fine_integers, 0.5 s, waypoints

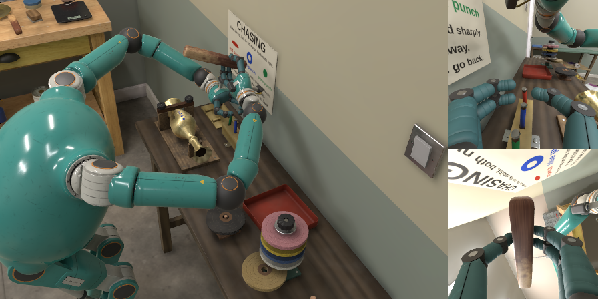R 605 72 323, 9 97 24, -29 26 -92, 26, tips 0 -22 145, 12 21 146, -12 21 146. L 621 34 138, 13 -99 -11, -99 -13 0, 22, tips 0 20 130, 12 -19 131, -12 -19 130. Base. Camera 3 -1144 1092, 33 69 -64, 90 -43 1
60475,7155,32312,-13031,2765,1893,2620,0,-2247,14480,1151,2094,14599,-1151,2073,14602,62144,3403,13757,13884,-12198,12508,2190,0,2024,12969,1151,-1890,13075,-1152,-1861,13038,0,0,0

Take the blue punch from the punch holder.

60477,7164,32334,-13021,2785,1912,1146,0,717,13095,1152,-557,13416,-1151,-395,13554,62095,3326,7443,13893,-12289,12450,2235,0,2015,12971,1152,-1902,13067,-1152,-1873,13030,-3,2,0
